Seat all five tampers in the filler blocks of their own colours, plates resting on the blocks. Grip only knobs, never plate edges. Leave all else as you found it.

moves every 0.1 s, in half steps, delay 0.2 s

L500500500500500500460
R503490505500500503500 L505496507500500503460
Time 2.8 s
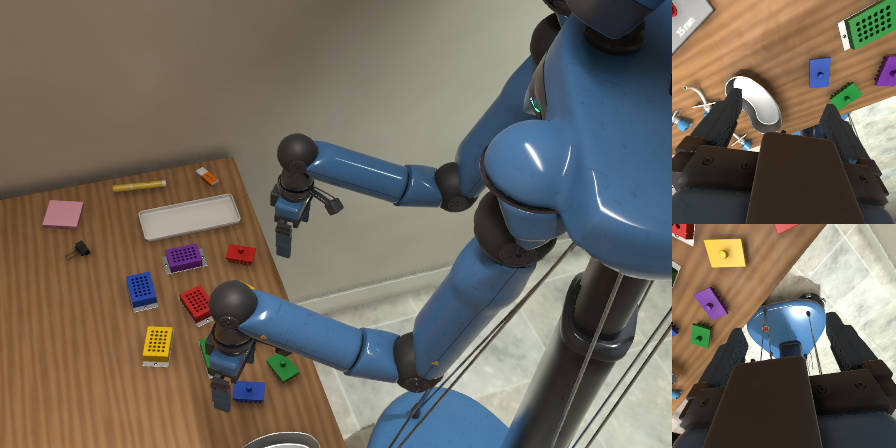C548 R502837540500600501532500595094e579798544 L479836452500600500532500595094e555801445

R506476514503500508500 L512490519502502507460
R514454529505500515500 L526480539504502511460
R521432545506500521500 L539472561505502512460
R526422555507500525500 L548468575505504512469
R528420559509500529500 L552468580505504512500
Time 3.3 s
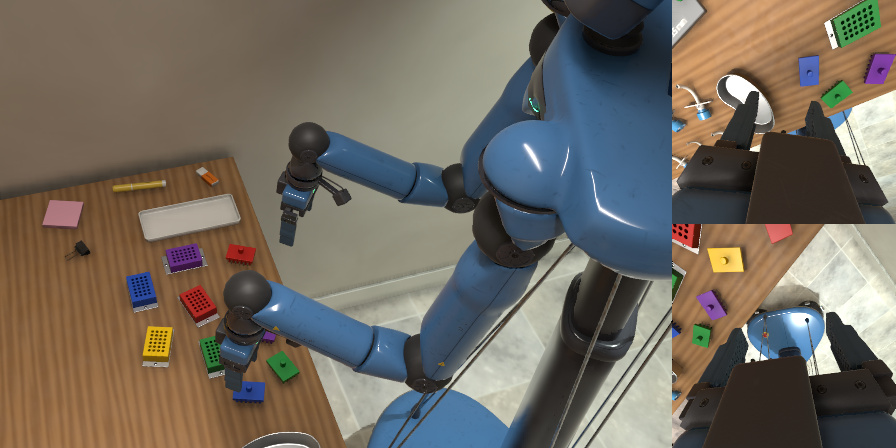C548 R504827547489599503532500595094e585800545 L484832460493600502534500594042e562802446

R526424561509500529500 L549470578506502514500
R525430559509500526500 L544474571506502514500
R523438558510500522500 L536480559508504512500
R522448554508500518500 L527486545508504512500
R518458543506500514500 L517490529506504511500
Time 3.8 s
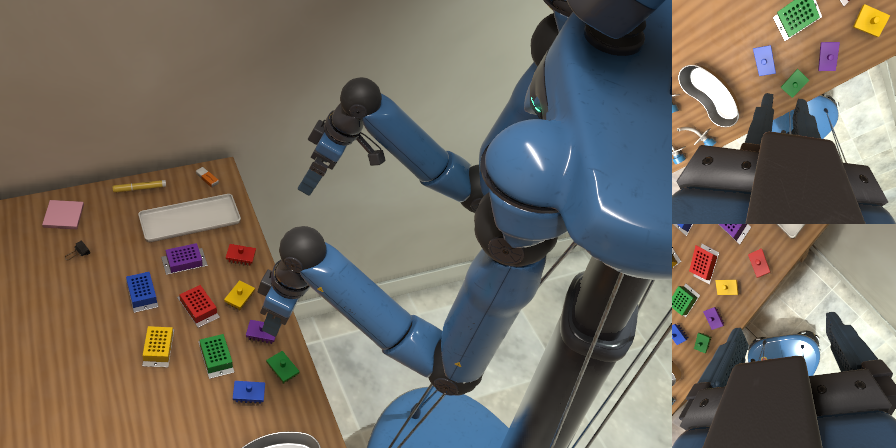C548 R511809561466594510532502595094e594802547 L496825479481598507536501593026e571803445

R513466533506502511500 L509492514505502510500
R510476522506502508500 L503496505
R505484510505500510500
R502492504503500508500
hold
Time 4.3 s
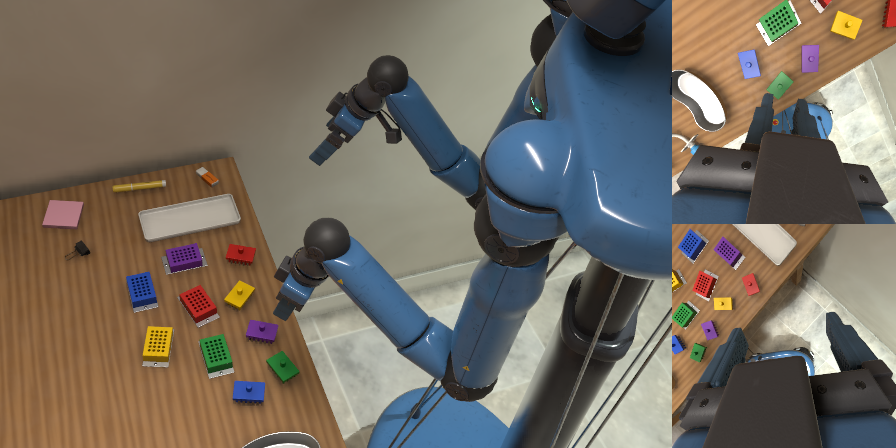C548 R515799571455588515532500595094e597802548 L499823485473596511538500593026e577804443

hold
hold
R499502499 L500502500
R500512500e500514500 L500512500e501514499
R500526500e499528501 L501526499e501528499
R500538500e500538500 L501538499e501538499
